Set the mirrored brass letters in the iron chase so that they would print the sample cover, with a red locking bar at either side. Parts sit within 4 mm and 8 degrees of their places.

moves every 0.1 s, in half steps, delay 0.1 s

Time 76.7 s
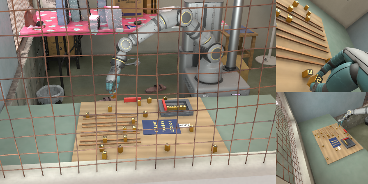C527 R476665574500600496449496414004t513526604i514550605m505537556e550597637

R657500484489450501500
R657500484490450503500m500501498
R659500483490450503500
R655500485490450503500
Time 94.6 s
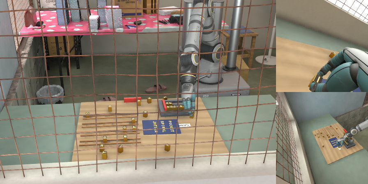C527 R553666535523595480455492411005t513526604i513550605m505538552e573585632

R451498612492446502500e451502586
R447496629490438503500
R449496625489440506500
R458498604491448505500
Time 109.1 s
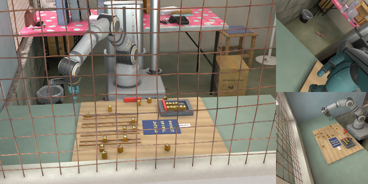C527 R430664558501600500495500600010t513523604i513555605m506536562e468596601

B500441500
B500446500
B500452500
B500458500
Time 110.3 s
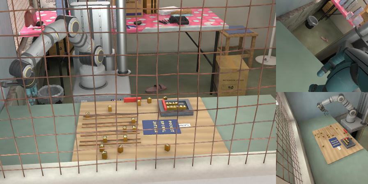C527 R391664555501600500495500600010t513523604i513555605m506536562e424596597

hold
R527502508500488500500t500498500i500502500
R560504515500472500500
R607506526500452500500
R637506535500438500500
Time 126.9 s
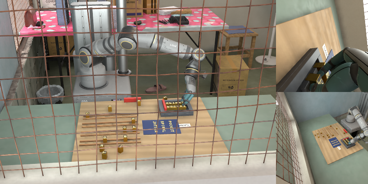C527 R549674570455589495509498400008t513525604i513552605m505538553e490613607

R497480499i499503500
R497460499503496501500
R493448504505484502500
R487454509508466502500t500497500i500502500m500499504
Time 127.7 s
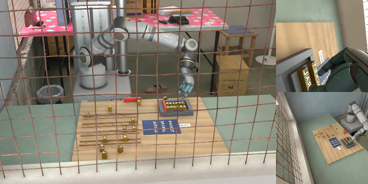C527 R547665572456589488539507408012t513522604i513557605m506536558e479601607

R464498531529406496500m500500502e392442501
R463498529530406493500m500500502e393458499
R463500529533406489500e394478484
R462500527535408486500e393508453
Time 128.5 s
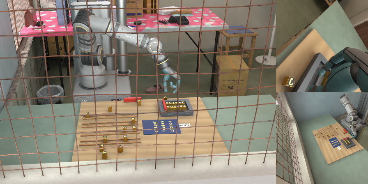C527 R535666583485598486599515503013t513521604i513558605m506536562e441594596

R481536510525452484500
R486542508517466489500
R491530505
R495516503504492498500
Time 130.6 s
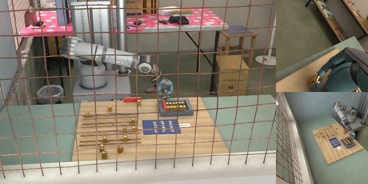C527 R531677588500600500591500541008t513525604i513555605m505536561e432615581

Rt500503500i500497500
Rt500505500i500495500
Rt500506500
R497496499t500503499i500498499
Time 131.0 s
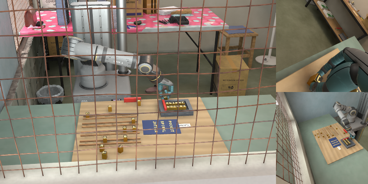C527 R531677588500600500591500541005t513527605i513553606m506536563e432615581

R497490499t500508497i501493497m500500498
R499470498t501512495i502488495m500500497
R500448500500502500500t501513495i502487496
R499438498499516498500m500500497
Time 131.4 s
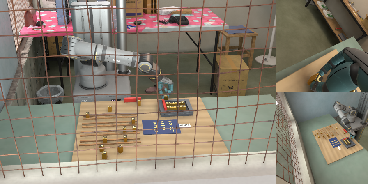C527 R531674587500600500591500541003t513529604i513552605m506536560e431614581

R499442494497534499500m500500497e485448535
R500460487495560498500e487420559
R500480484494580497500m500500497
R500494484493592495500
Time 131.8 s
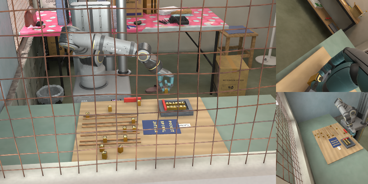C527 R531665586500600498598501518003t513529604i513552605m506536557e429606587

R499500482493596495500
R499502482493596495500m500500498
R499502482492594493500
R500498484491590491500
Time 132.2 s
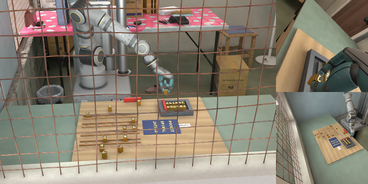C527 R531666583500600494592498462003t513529604i513552605m506537555e438584612

R502492483492586489500m500501498
R503490480491586487500
R501494477491590487500
R502498478491588487500
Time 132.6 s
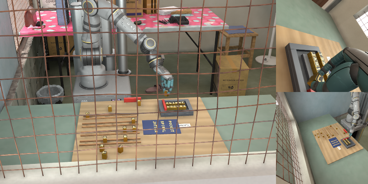C527 R532665580501599489560491421003t513529604i513552605m506537553e449580628

R502500483491580487500e538524439
R500502487493564490500
R499506489496546493500
R499508494497528495500
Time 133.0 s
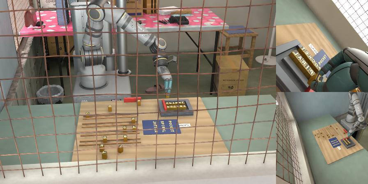C527 R532665577502599483518483403003t513529604i513552605m506538553e456583618

hold
hold
R497500499
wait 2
R497502499
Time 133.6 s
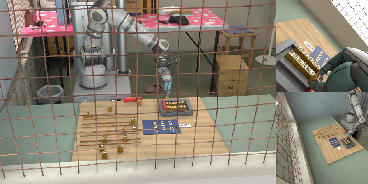C527 R532667576502598482509482402003t513529604i513552605m506538553e458585616

R498506501
R498510501498500501500
R498512501
R496512502
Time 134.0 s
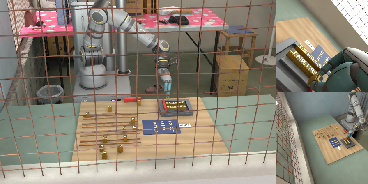C527 R532668577501598482509482402003t513529604i513552605m506538553e459586615

R496512502
R498512501
R498512501
R498512501
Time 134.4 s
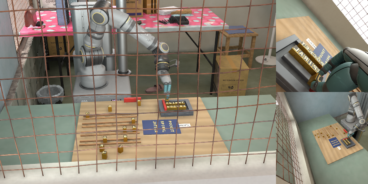C527 R532670577501598481509481402003t513529604i513552605m506538553e460586614

R499510503
R497508504
R497506504
R496506500507500501500
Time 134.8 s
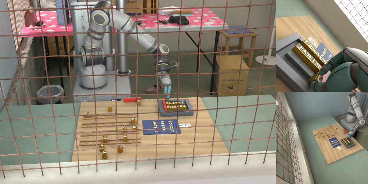C527 R532672578501598481509481402003t513529604i513553605m506538553e461587613

R495506496517500502500
R494508492524500503500
R493508490526500502500
R494506492521500500500t500505498i501493498
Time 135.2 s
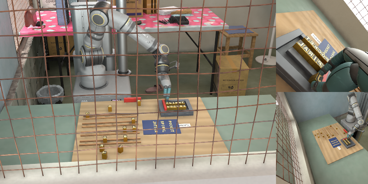C527 R531674577500600491509491401003t513530604i513553605m506538553e460587612

R494500494t500501500i500500501
R496496497504500500500t500499500i500501500
Rt500499500i500502500
Rt500498500i500502499
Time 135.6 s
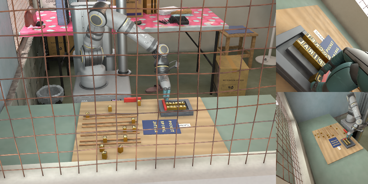C527 R531674577500600498509498400006t513528604i513555606m506538553e458587611

hold
hold
R499500498t500498500i500499500m500499504
R499490498t500497500i500499500m500499506
R499470498
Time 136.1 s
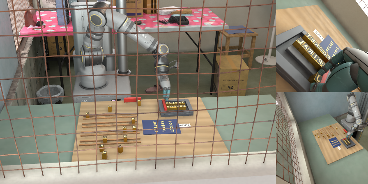C527 R531674577500600498509498400008t513526604i513556605m506537553e458587611

R493454499502508499500m499500504
R480452501503524501500m499500504
R467462502504548500500t500497500i500502500
R452478503507572501500m500500502e508504494
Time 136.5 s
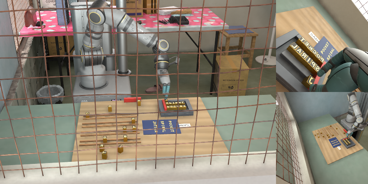C527 R530668577500600499505499400010t513524604i513555605m505536560e457585614

R441492504510590501500m500500502
R435498506512598505500
R435500506511600508500
R436500507511598508500
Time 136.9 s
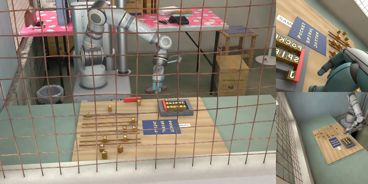C527 R521665578500600504457504410013t512521604i513557605m505536562e458586612

R435500506512598509500
R435500506512598509500
R438506504511592512500e503520467
R447520503509580513500
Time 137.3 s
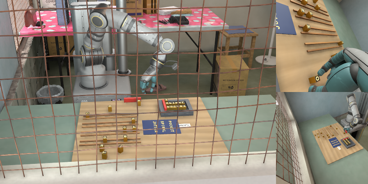C527 R509665579500599511413505451013t512521604i513558605m505536563e460589609

R458532502508564511500
R470542503506546508500
R480536501504528503500
R489524501501512502500
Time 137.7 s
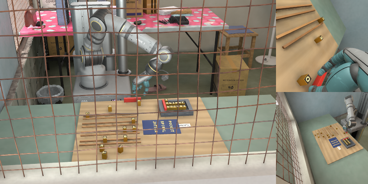C527 R502670580499599517400501491013t512521604i513558605m505536563e461592603

hold
R497502499500500500500
hold
hold
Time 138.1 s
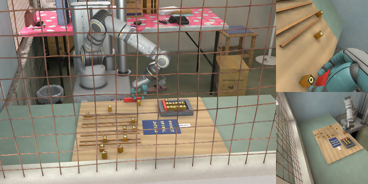C527 R501673580499599517400500497013t512521604i513558605m505536563e461593602

R500512496
R500522491t500502500i500498500
R500524491t500504500i500497500m500501499
R499514494500502500500t500502500i500499500m500501500
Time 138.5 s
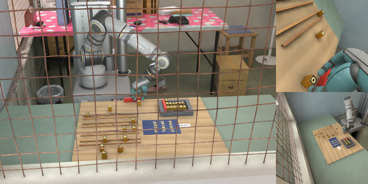C527 R501675580499599517400500497013t512521604i513557605m505536563e462594601

R499506498t500504500i500496500
R499502498t500504500i500496500
Ri500495500
Rt500504500i500495500
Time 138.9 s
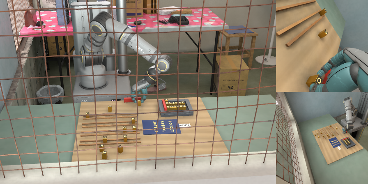C527 R501677579499598517400500498007t513525604i513554605m505537562e462595600

Rt500501499i500498499
Rt501506498i501493498m500500499
R498498501t501511497i502489496m500500497
R498492501t501513496i502488496
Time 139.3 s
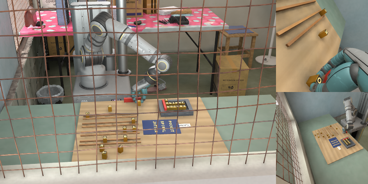C527 R501677579499599517400500498006t513526604i513552605m505537562e462595600

R498468501t501513496i502488496m500500497
R500446500500496500500m500500497
R511436499497482499500
R526442497497464499500m500500497
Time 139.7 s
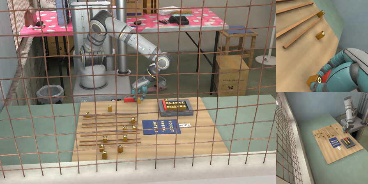C527 R501673579499599517400500497004t513527604i513551605m505537559e461594602

R546462496494438501500e514498513
R562482496492418502500e523504508
R571496496490406503500m500500498
R573498497488402504500
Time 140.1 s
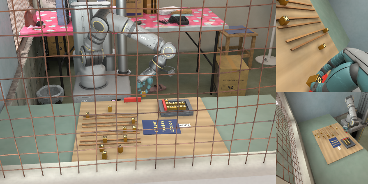C527 R508665578494599513406499466004t513527604i513551605m505537556e463592605

R573500497489402506500
R572500498488402507500m500500498
R573500497489402508500e507496512
R572498498489402508500e499494510
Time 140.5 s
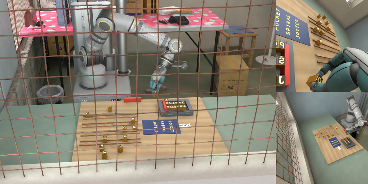C527 R521665578486599501441493419004t513527604i513551605m505537554e467592608

R563500498490412510500
R551500498491426509500
R538504498492446506500
R524508498496464505500
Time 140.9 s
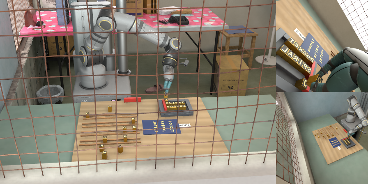C527 R532665577483598486492484402004t513527604i513551605m505537553e467592609

R512508498498480501500
hold
hold
hold
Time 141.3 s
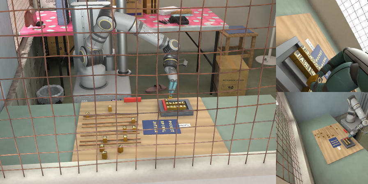C527 R536667577484597481509483402004t513527604i513551605m505537553e467591609

hold
R497504499
R497508499500502500500
R498512501
R500512500498502501500
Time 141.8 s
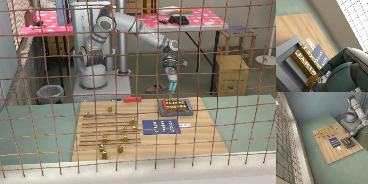C527 R536668577484597481509483402004t513527604i513551605m505537553e467591609

R500512500
R499512498
R497512499
R498512501
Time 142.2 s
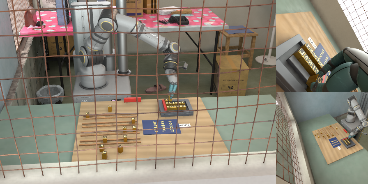C527 R536670577484597481508482402004t513527604i513551605m505537553e469593609

R497510504
R497508504
R496506505502500499500
R496506502509500500500
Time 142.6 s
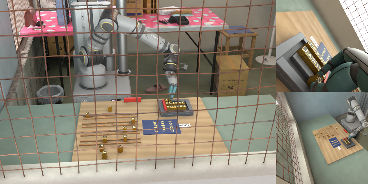C527 R536672577484597481508482402004t513527604i513551605m505537553e469593608

R495506496518500499500
R495508491523500501500
R492508489524500503500
R493504490522500502500t501507498i501493498
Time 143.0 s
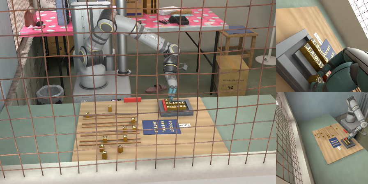C527 R535673577483598490508492401004t513528604i513551605m505537553e468593607

Rt500501500i500499500
Rt500499500i500501500
Rt500499500i500502500
Rt500498500i500502500
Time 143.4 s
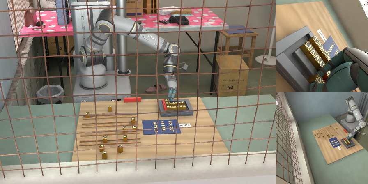C527 R535674577483598498508499400006t513526604i513553606m505537553e467594605

hold
Ri500502500
hold
R497490499
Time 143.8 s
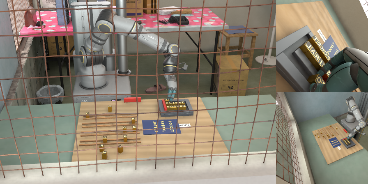C527 R535674577483598498508499400008t513525604i513554605m505537553e467594605

R497472499
R492456489500496500500e479486507
R478450468498488501500m500499504e462478509
R457460441494476501500t500497500i500503500m500499506e446470513
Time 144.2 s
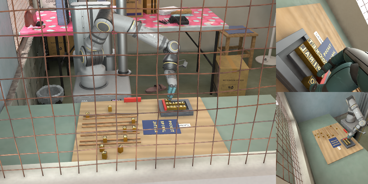C527 R534669576483598497510499400009t513525604i513555605m505537553e465593606

R437476413492464502500m500499505
R422490392490454503500t500497500
R416498382489450506500m500500502
R412500379489448506500m500500502
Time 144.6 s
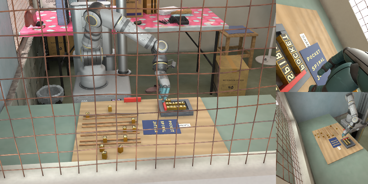C527 R524665560483598489531495405013t512522604i513558605m505536558e454587609

R414500378489448506500
R412500379489448506500m500500502
R414500378490448507500m500500502e437516468
R414500378489448508500e424532448
